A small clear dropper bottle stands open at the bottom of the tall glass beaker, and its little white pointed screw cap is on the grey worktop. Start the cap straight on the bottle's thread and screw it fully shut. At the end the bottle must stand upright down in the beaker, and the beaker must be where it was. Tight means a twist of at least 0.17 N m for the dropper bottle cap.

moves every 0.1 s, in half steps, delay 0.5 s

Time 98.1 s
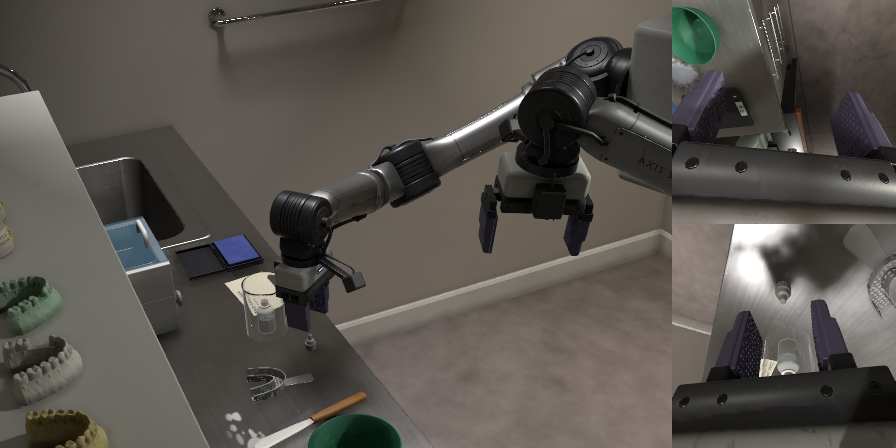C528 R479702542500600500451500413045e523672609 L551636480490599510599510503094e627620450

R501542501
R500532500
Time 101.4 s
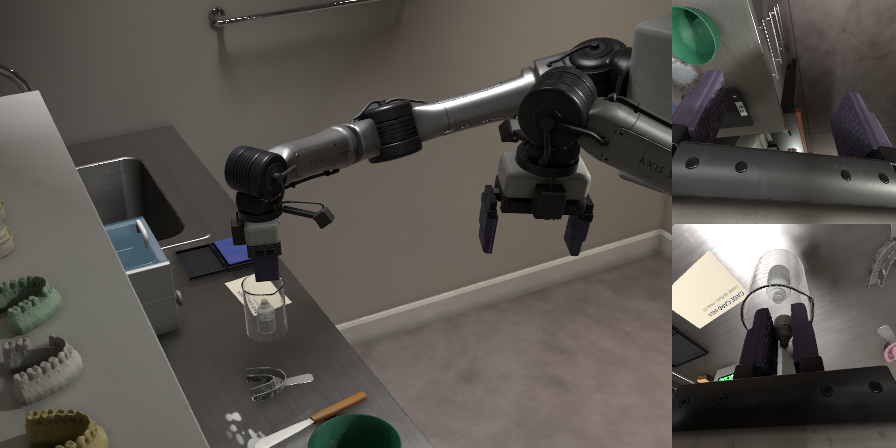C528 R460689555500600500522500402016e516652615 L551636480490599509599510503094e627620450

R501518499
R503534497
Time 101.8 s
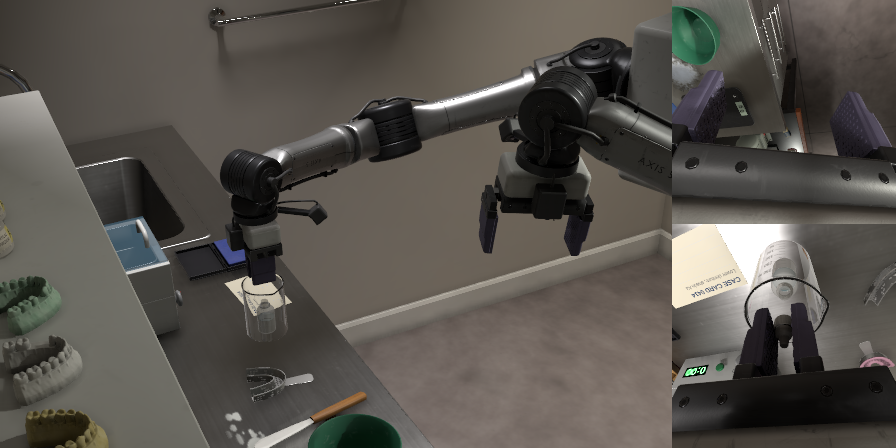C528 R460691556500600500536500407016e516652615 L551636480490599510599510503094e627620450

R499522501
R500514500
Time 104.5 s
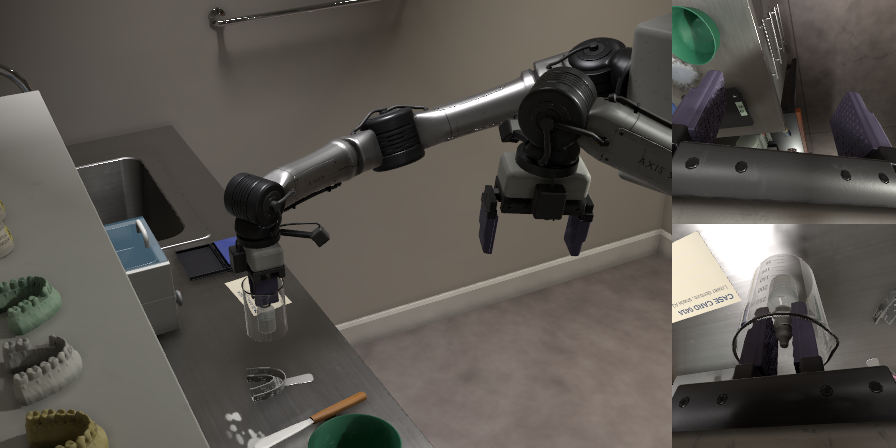C528 R460701556500600500536500407016e517656615 L551636480490599510599510503094e627620450

R500504500
R500506500
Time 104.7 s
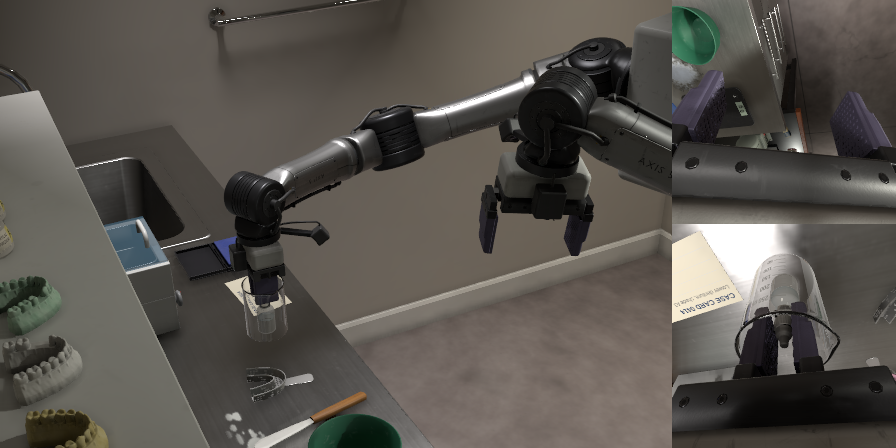C528 R460700556500600500536500407016e517656615 L551636480490599510599510503094e627620450

R500508500
R503510500
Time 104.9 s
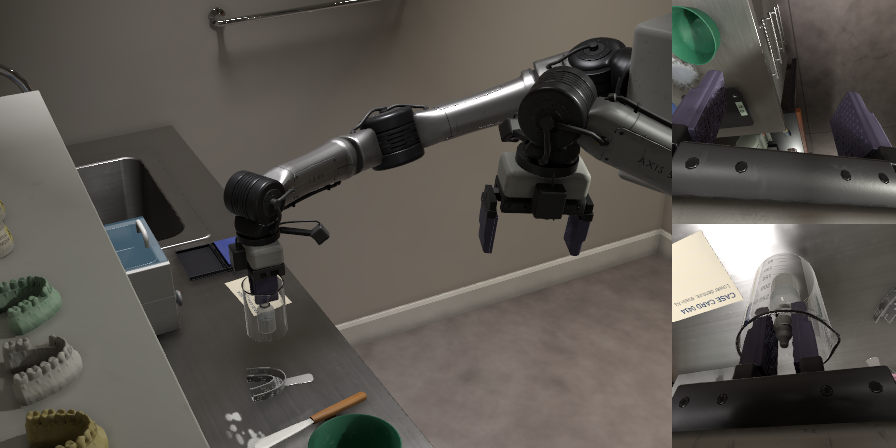C528 R460700556500600500536500407016e517656615 L551636480490599510599510503094e627620450

R501510501
R501506501
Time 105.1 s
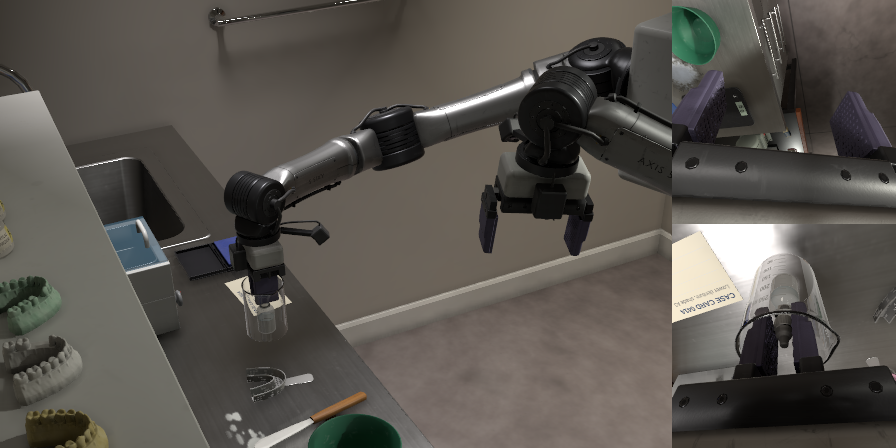C528 R460700556500600500536500407016e517656615 L551636480490599510599510503094e627620450

hold
hold
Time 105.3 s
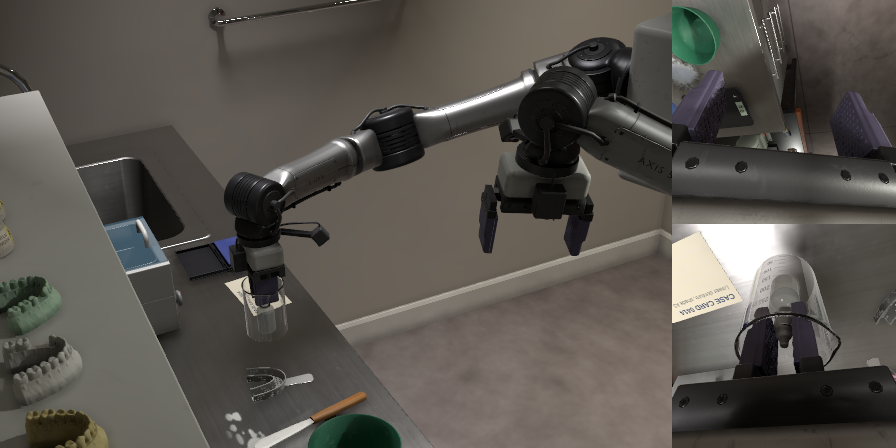C528 R460701556500600500536500407016e517657615 L551636480490599510599510503094e627620450

R501504501500506500500
R501506501500536500500
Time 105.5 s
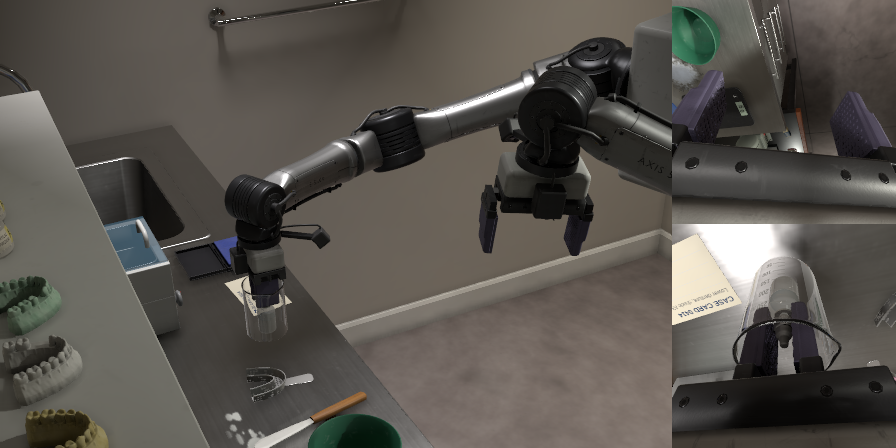C528 R460702556500600500536500407016e517657615 L551636480490599510599510503094e627620450

R501506501501570499500
R501508501501586499500
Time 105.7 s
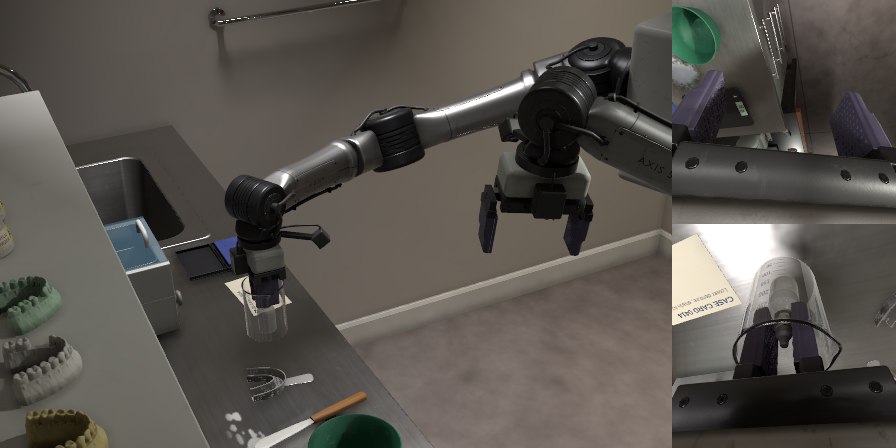C528 R460702556500600500536500407016e517657615 L551636480490599510599510503094e627620450

R501508501500590500500
R501508501500592500500
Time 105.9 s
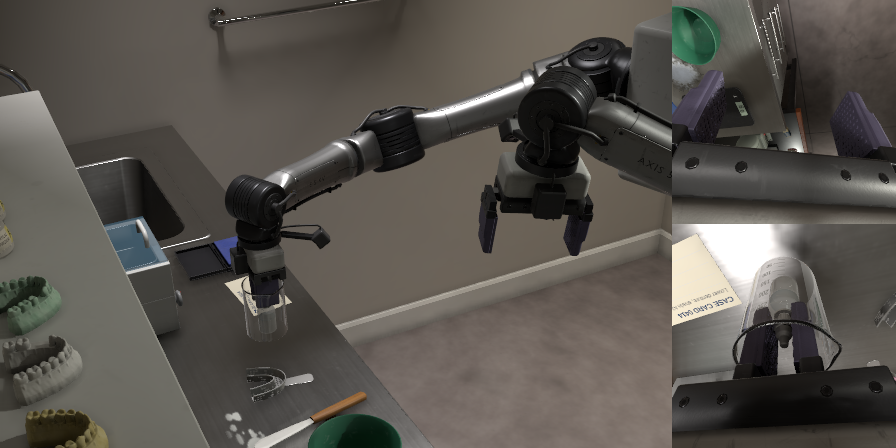C528 R460702556500600500531500405016e517657615 L551636480490599510599510503094e627620450

R501508501500590500500
R500508500500590500500
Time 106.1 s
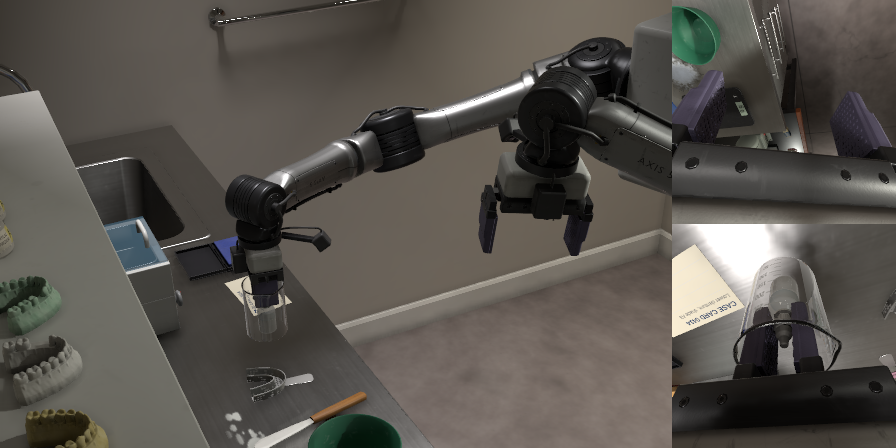C528 R460702556500600500511500401016e517657615 L551636480490599510599510503094e627620450

R501508501500592500500
R501508501501592499500
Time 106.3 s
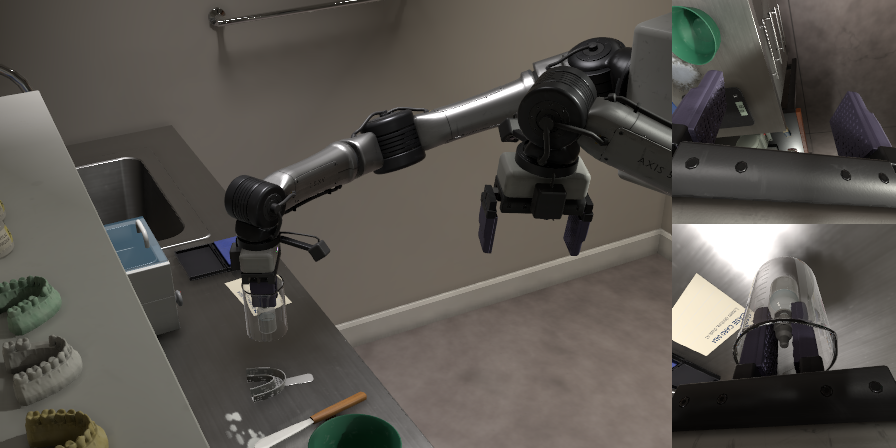C528 R460702556500600500471500404016e517658615 L551636480490599510599510503094e627620450

R501508501501590499500
R501508501500590500500
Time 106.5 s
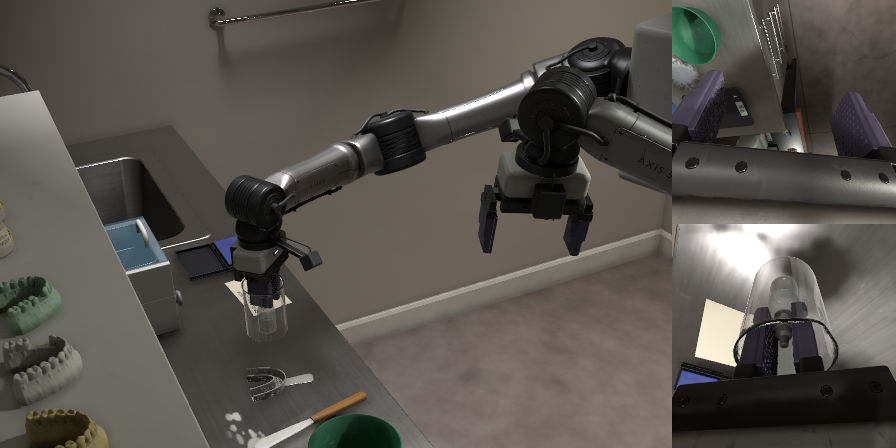C528 R460702556500600500448500414016e517659614 L551636480490599510599510503094e627620450

R501508501501590501500
R501508501500590500500
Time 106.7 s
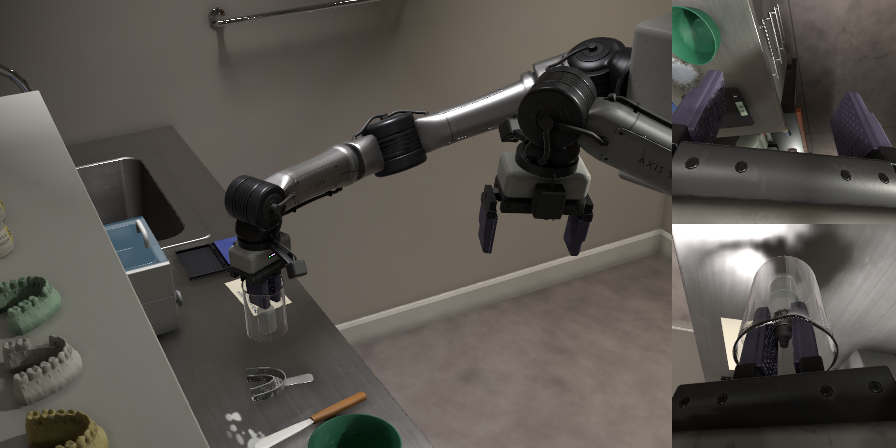C528 R460702556500600499423500436016e518659614 L551636480490599510599510503094e627620450

R501508501500580500500
R501508501501548499500
